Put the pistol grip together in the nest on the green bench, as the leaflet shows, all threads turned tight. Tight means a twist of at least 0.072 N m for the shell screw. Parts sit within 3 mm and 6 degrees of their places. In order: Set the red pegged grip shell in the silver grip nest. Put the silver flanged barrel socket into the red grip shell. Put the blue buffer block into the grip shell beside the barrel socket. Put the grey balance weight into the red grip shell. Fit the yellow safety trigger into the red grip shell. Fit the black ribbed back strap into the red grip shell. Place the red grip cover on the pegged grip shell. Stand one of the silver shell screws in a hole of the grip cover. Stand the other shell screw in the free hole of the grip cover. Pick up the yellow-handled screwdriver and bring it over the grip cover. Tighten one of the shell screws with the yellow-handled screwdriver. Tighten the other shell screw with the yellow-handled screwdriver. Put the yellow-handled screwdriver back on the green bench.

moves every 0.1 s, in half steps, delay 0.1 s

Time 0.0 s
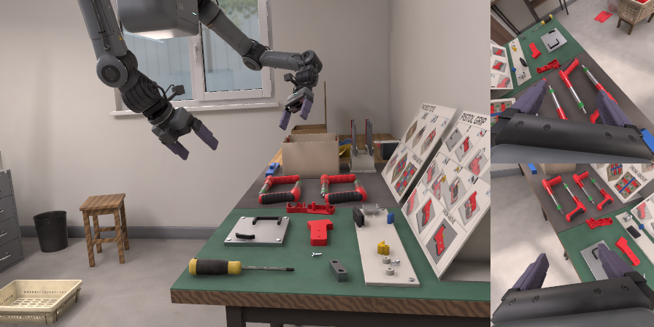C510 R470541520553571546581472449094e420418471 L540534610466567434438537570094e514469707

hold
B502498499
B506492496
B511483492
B517475488
B523468484
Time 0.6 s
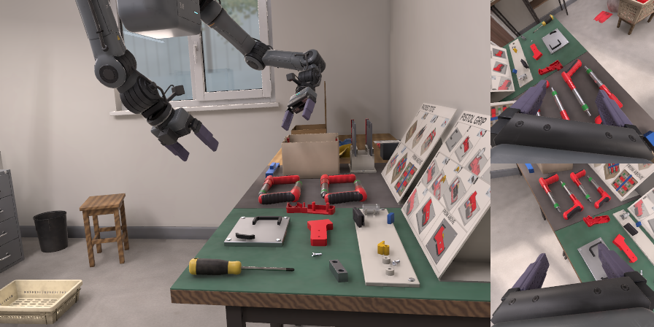C510 R471541514554571545580472448094e419418467 L542534603465567435439536571094e517469702

B527461481
B531456479
B534451476
B535448474
B536446474
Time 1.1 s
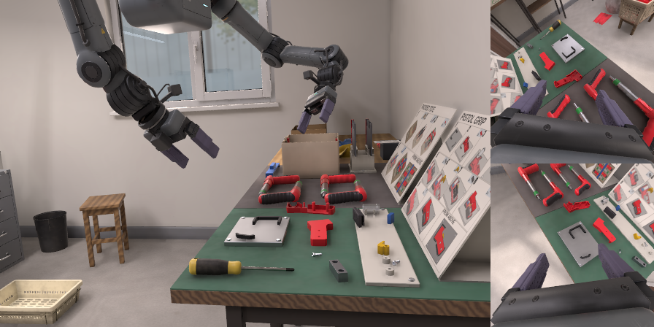C510 R474541484558571541576472441094e419418444 L552534567460567438445537575094e534469670

B538445474
B538446474
B536448474
B534450475
B531454478
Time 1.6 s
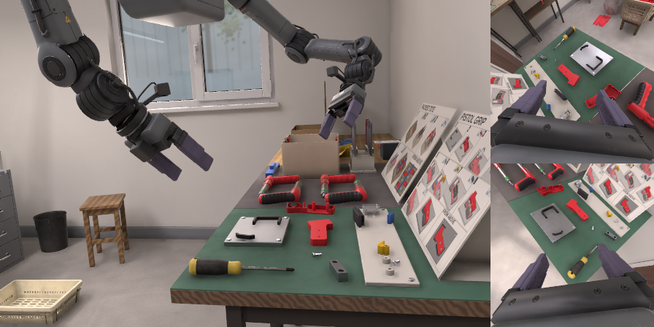C510 R473541447562571535570472434094e415418413 L560534522454567442453537580094e552469626

B528460481
B523467483
B518473486
B514481490
B508489495
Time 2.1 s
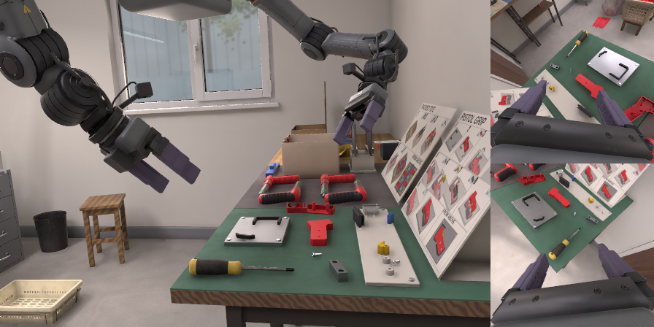C510 R471541423564571531565472429094e409418391 L562534492450567446459537583094e562469594

hold
hold
hold
hold
hold
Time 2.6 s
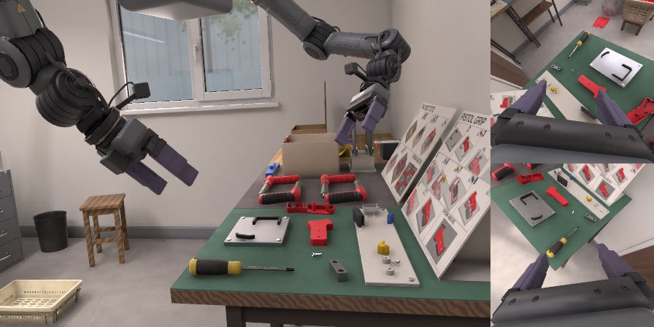C510 R471541422564571530565472429094e409418389 L562534490450567446459536584094e563469590

hold
L500500500480528477500
L500500500458556454500
L502500501449566447500
L500498500449568447500
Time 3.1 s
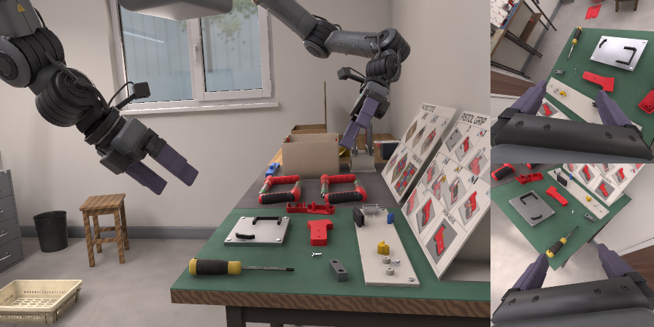C510 R471541422564571530565472429094e409418388 L562534490450567446493559580094e564468591

L500500500452568446500
L500500500452566446500
L500500500449566447500
L500500500449568447500
L500500500450568445500e516476501
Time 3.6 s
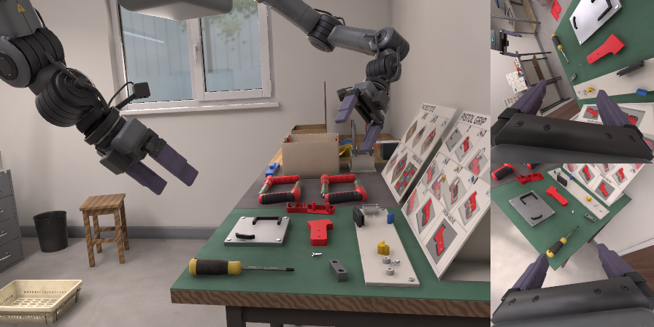C510 R471541422564571530565472429094e409418388 L562534490450567446566571526094e567463591

L500498500450566445500
L502500501451566448500
L498500499451566448500
L499500498450566445500
L500500500450568445500
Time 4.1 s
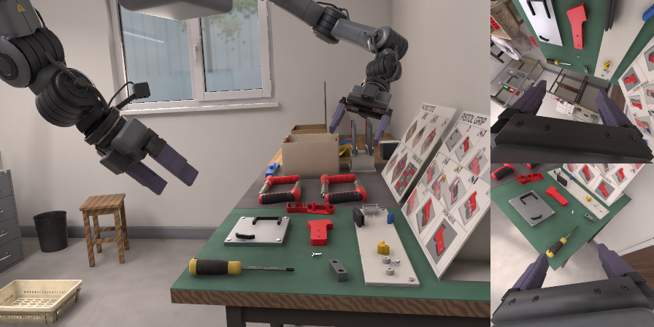C510 R471541422564571530565472429094e409418388 L562534490450567446584522450094e571458591

L501500502451566448500
L502500501451566448500
L500500500449566447500
L500500500450566445500e516474496
L500500500450566445500
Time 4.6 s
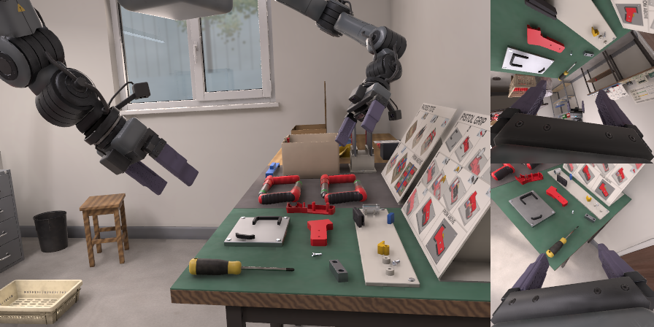C510 R471541422564571530565472429094e409418388 L562534490450567446531456416094e574452591

L500498500449568447500
L500500500451566448500
L500500500454562451500
L500500500472538469500
L500500500491512489500
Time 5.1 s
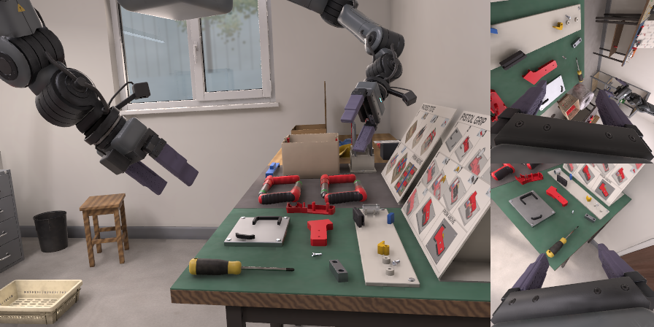C510 R471541422564571530565472429094e409418388 L562534490449567446457426448094e578446589

hold
L500500500500500500500
L500500500
L499502502500500500460
L496504505501496496500
L495508511502492492500
L489516522505486485500
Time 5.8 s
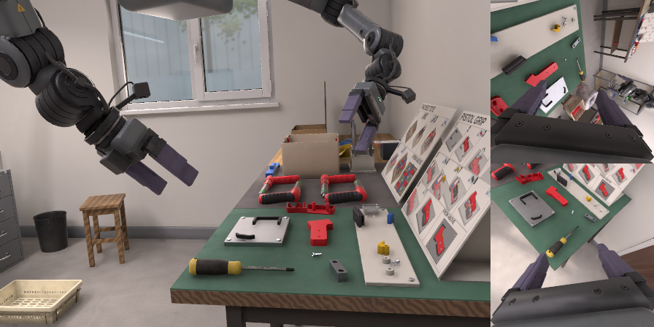C510 R471541422564571530565472429094e409418388 L562534490451568446454427449094e578446590

L486522533506480479500
L482524538506478475500
L482524540506478473500
L482524540506478473500
L482526540506480473500
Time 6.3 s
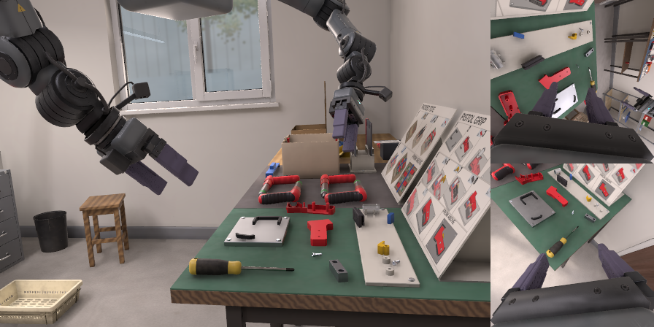C510 R471541422564571530565472429094e409418388 L558540499476579443450440438054e573447604

L483526541507480471500
L483524541507480471500
L483524543507482471500
L480524544509482471500e476522518
L480524544509482469500e476528511
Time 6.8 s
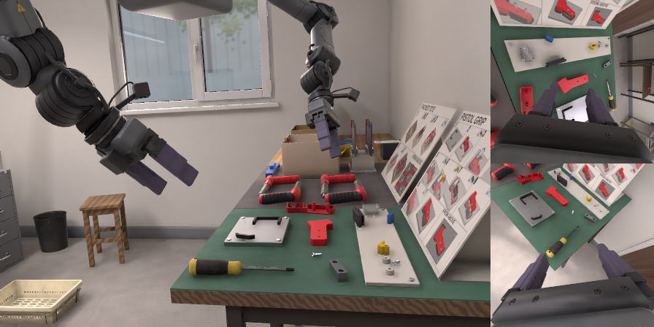C510 R471541422564571530565472429094e409418388 L553547510509584447449458425054e566451613

L481524542507484469500
L482528545509484469500
L482532545509486469500e456566487
L481540542509488469500e437584481
L480548546510488467500e428590468
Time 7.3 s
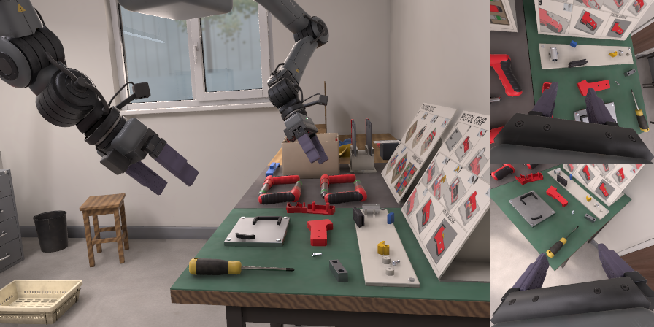C510 R471541422564571530565472429094e409418388 L548554523540582458453479414054e558463614

L482562545510488467500e428586455
L485572537509490469500e417578462
L489570524506494479500e428556474
L494564513503496489500
L503546503
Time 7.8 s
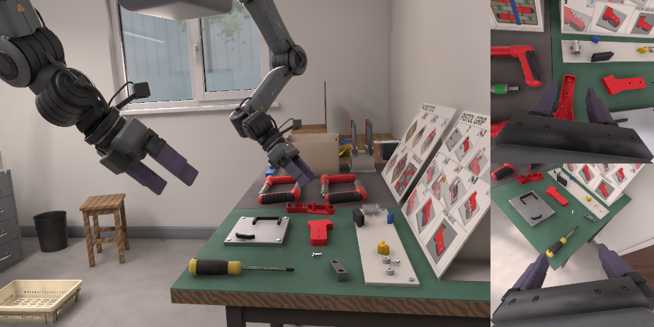C510 R470541422564571530565472429094e409418388 L542571534563572470458499409054e538483606

L502528501
L500514500
hold
hold
L500512500
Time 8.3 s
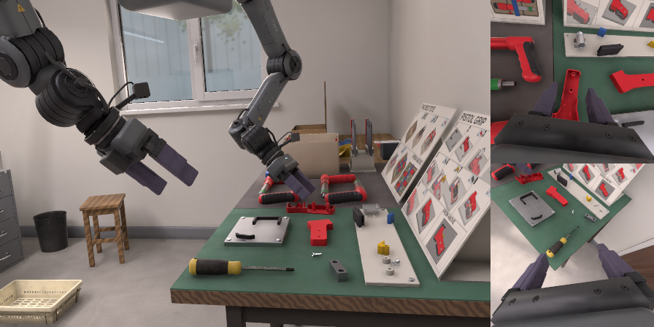C510 R471541422564571530565472429094e409418388 L543578534565570471459500409054e535486603

L498524499
L498532499
L501534498
L500530500
L499522502
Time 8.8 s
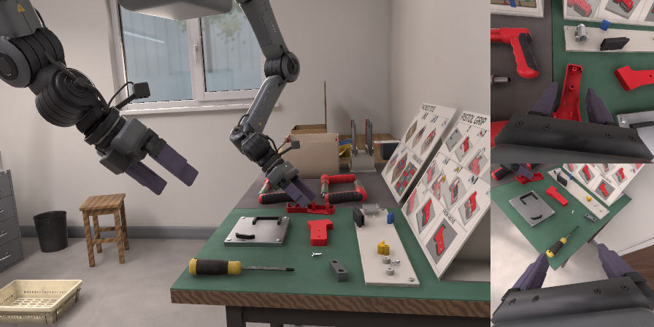C510 R471541422564571530565472429094e409418388 L543585534565570471459500409054e532488601

hold
L500502500
L501500498501500502476
hold
L502500501500500500500
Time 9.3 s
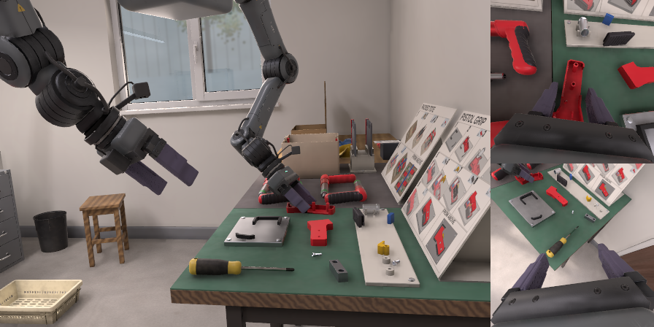C510 R471541422564571530565472429094e409418388 L542588534564571471459500409054e531488601

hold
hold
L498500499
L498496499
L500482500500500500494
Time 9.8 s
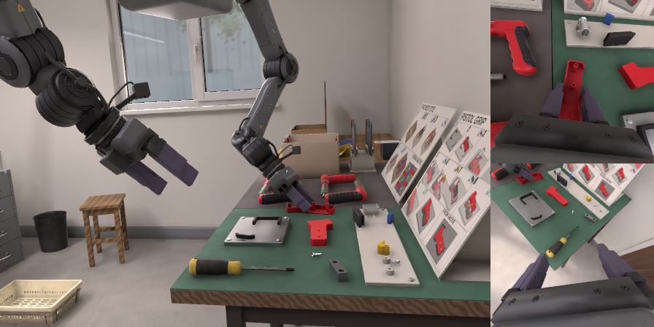C510 R471541422564571530565472429094e409418388 L543588534564571471459500409035e531488601

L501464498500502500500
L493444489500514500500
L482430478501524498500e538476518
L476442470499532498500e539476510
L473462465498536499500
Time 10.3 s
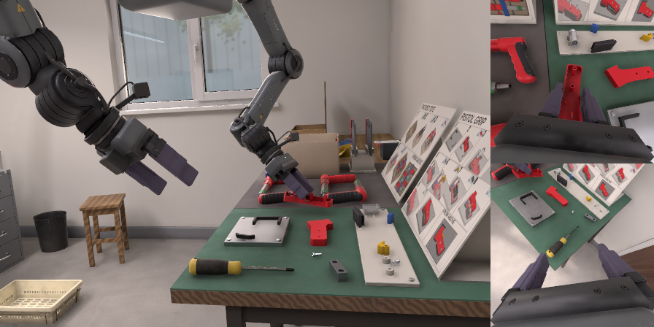C510 R471541422564571530565472429094e409418388 L540576532561571465450500413036e537484604

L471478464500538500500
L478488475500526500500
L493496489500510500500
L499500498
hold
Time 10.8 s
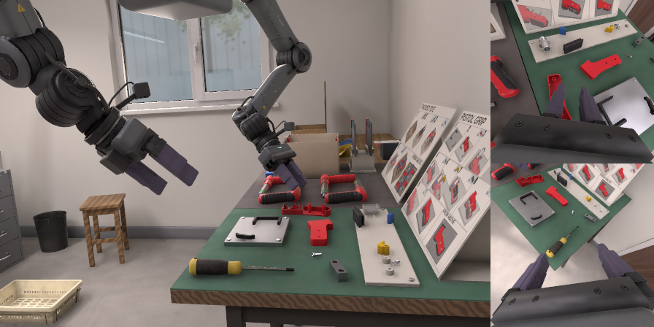C510 R471541422564571530565472429094e409418388 L535570525550571451430500429029e543480605

L500500500500500500525
L503500503500496500500
L506500508500488500500
L509500513500480500500
L512502516500472500500
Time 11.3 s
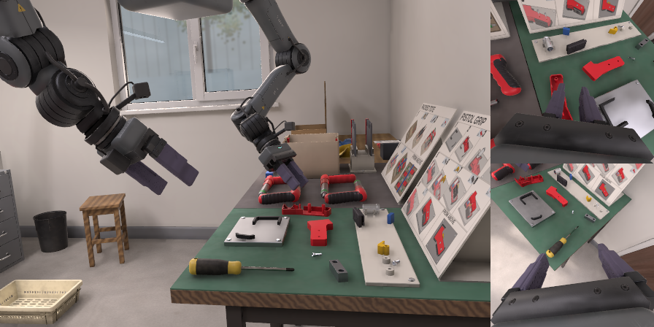C510 R471541422564571530565472429094e409418388 L536570526553571454434500425031e542481605

L515506519500470500500e465520498
L513510519498470499500e458522502
L511522518500474500500e462520495
L507534511500482500500
L505532504
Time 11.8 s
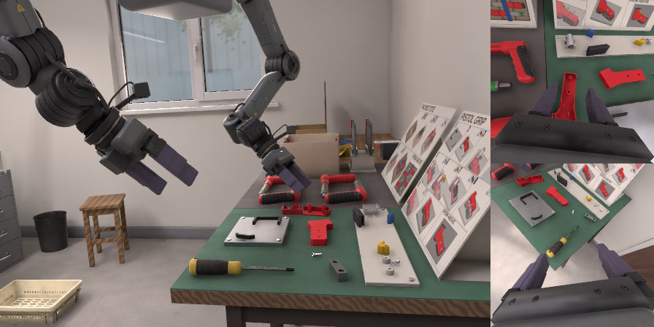C510 R471541422564571530565472429094e409418388 L539574531563571469456500410054e533486605

L501522502
L500510500
hold
hold
hold
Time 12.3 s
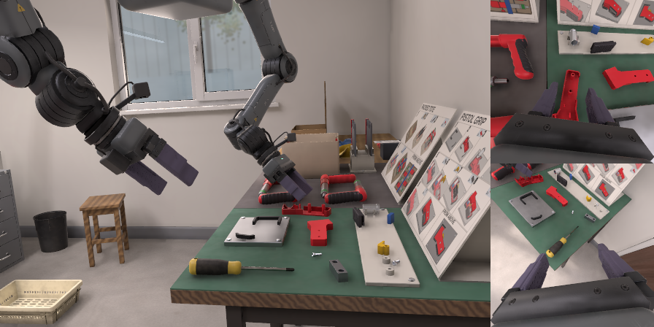C510 R471541422564571530565472429094e409418388 L539578531564571470457500410054e531488603

L499512502
L498526501
L498534501
L498536501
L500530500
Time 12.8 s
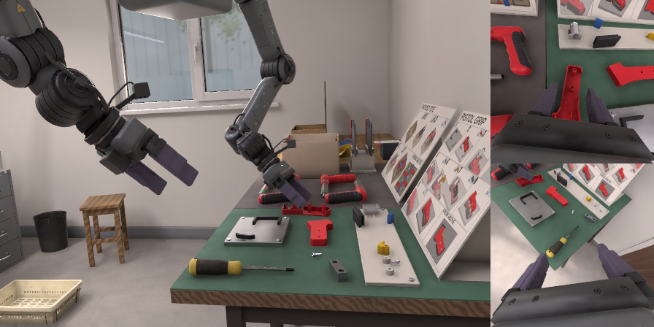C510 R471541422564571530565472429094e409418388 L539584531564571470457500410054e529489602

L500522500
L500512500
hold
hold
L500498500500500500476
hold
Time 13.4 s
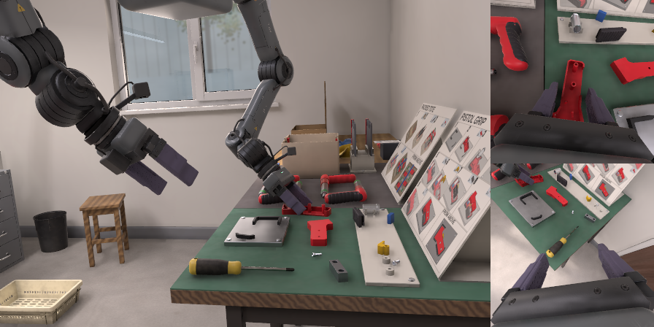C510 R471541422564571530565472429094e409418388 L539588531564571470457500410054e527490600

L500500500
hold
hold
hold
hold
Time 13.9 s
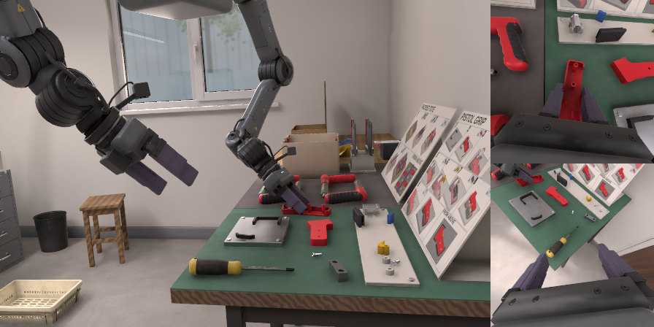C510 R471541422564571530565472429094e409418388 L539588531564571470457500410035e527490600

hold
L500498500500500500494
L500482500
L500464500
L494442492500510500500
L487430481500522500500e538478520
L481444473501530498500e540478514
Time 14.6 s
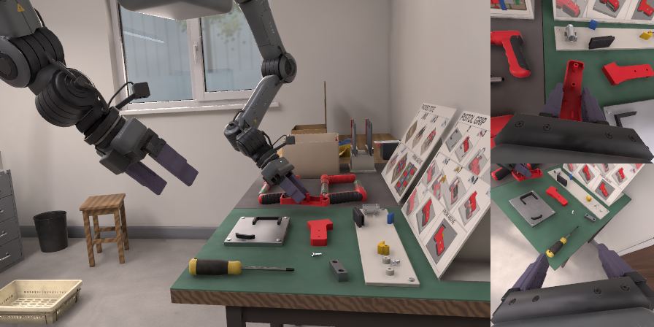C510 R471541422564571530565472429094e409418388 L538578530562571466452500412035e530488603

L476464468501536498500
L473478465500538500500
L472486467500538500500
L472492469500538500500
L472494469499538502500
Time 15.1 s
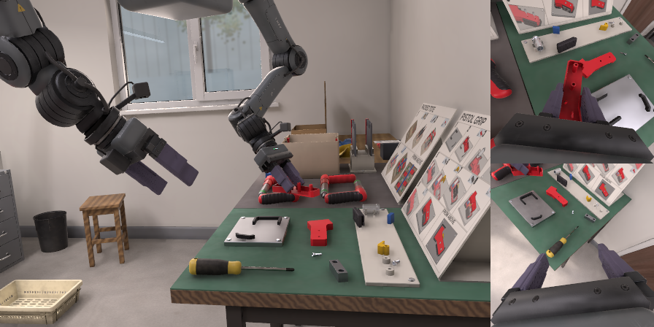C510 R471541422564571530565472429094e409418388 L531570521548571448426501433035e540483606

L472496469499538502500
L472498469500538500500
L470498468500540500500
L471498470499540502500e537480482
L471500470499538502500
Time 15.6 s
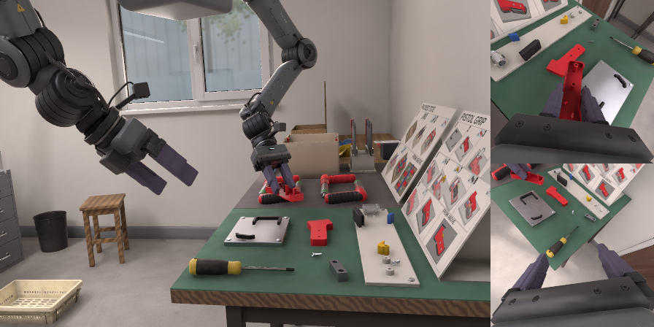C510 R471541422564571530565472429094e409418388 L523569512525571434406501465035e548478604

L471500470500538500500
L469502472500538500500
L471502472500538500500e520488481
L471502472500538500500e515492486
L471502472499538502500e517492478
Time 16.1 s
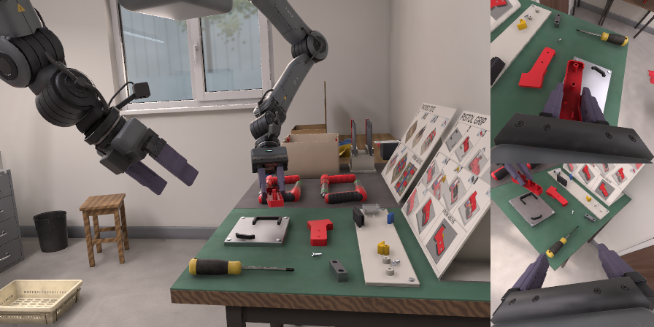C510 R471541422564571530565472429094e409418388 L515569505500571429400501501035e555474598

L471504472499538502500
L473508473500538500500
L472512477502538501500
L473518479502536501500
L480530482500526500500
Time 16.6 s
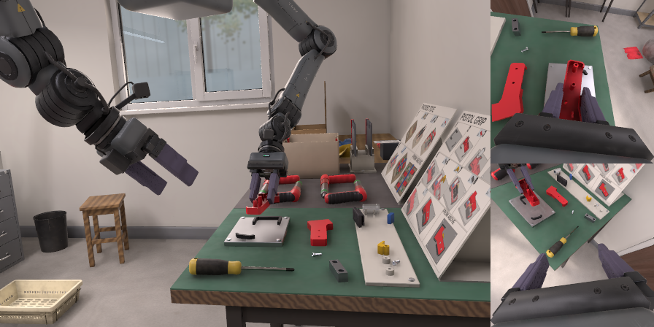C510 R471541422564571530565472429094e409418388 L506572497474571434407500536035e560472589

L489542488500516500500
L492538498
L498526501
L500514500
L500504500
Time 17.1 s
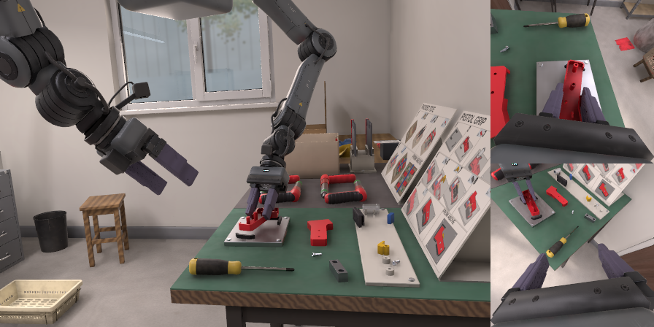C510 R471541422564571530565472429094e409418388 L504581496468571437411500546035e558475580

hold
hold
L500500500
L500502500
L498508499
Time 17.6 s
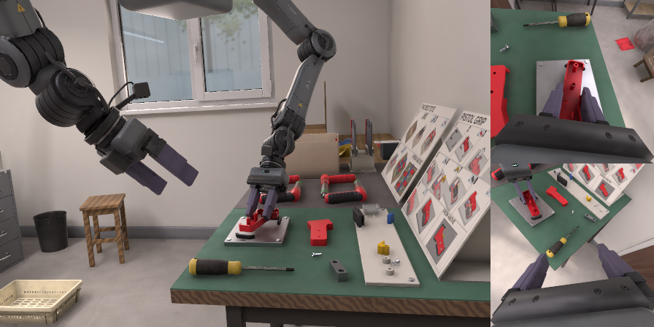C510 R471541422564571530565472429094e409418388 L504581495468571437411500546035e558476580

L498514499498502499500
L500516500
L501514502500500500500
L502512501
L500504500
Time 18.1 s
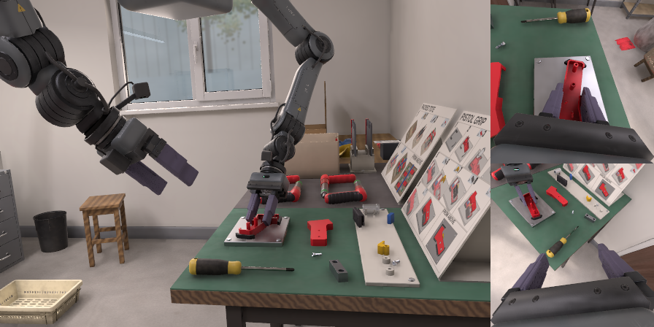C510 R471541422564571530565472429094e409418388 L504585496467570437411500546035e556478579

hold
hold
L500500500500500500510
L500500500500500500509
hold
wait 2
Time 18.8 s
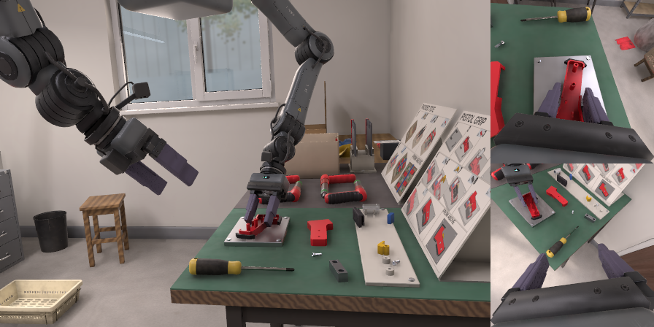C510 R471541422564571530565472429094e409418388 L504585496467571437411500546045e556478579

hold
L500492500
L500478500
L508454502
L520430504500498500500
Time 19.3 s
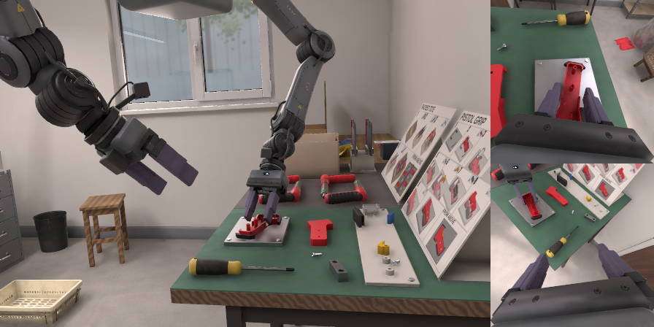C510 R471541422564571530565472429094e409418388 L504581496467571437411500546044e557477580

L543428509500496500500
L572446518500492500500
L594466522500490500500
L601480524499490502500
L604490521499490502516e520460529
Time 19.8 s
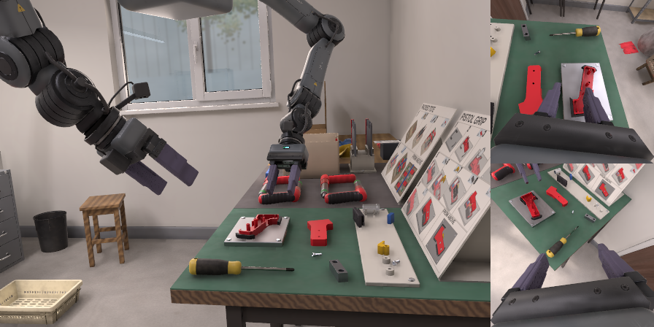C510 R471541422564571530565472429094e409418388 L522566500472571435408500540044e567464590

L604496523500490500500e518466524
L604498523500490500500e512472522
L603500525500488500500e508476521
L603504525500488500500
L603506525500490500500
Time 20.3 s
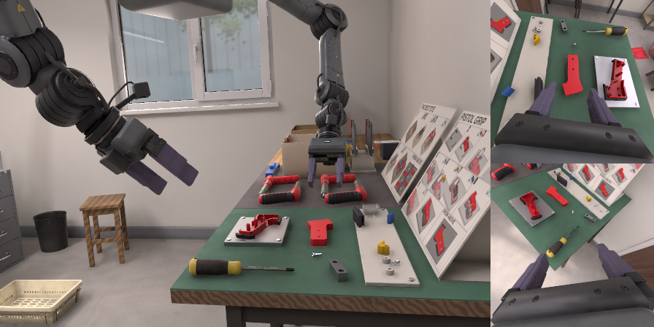C510 R471541422564571530565472429094e409418388 L551565507478571433405500530060e571455598

L603510525501490498500
L600518522501490498500
L584528519500490500500
L561538514500492500500
L535538509
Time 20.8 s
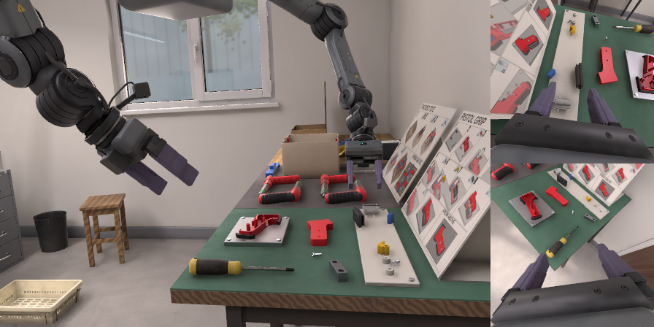C510 R471541422564571530565472429094e409418388 L577571513485571431402500521060e571455598

L514530502
L502520501
hold
hold
hold
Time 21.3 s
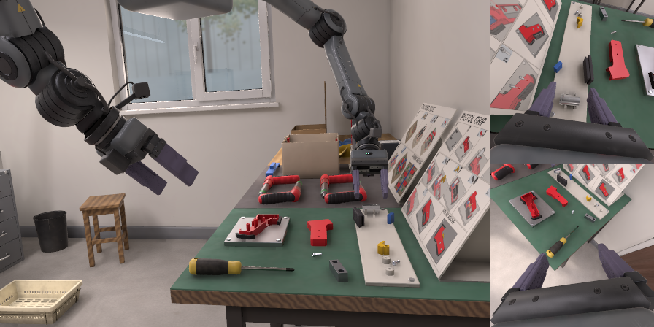C510 R471541422564571530565472429094e409418388 L579576513485571431402500521060e569460594

L502512501500498500500
L501526502
L498528501
L498522499
hold
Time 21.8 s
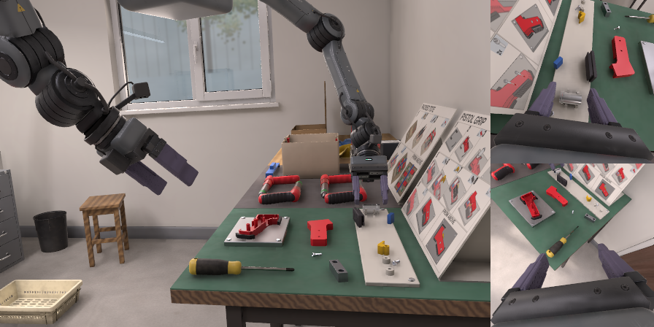C510 R471541422564571530565472429094e409418388 L579581514486571431402500520060e568463592

L500504500
hold
L500500500500500500476
hold
hold
hold
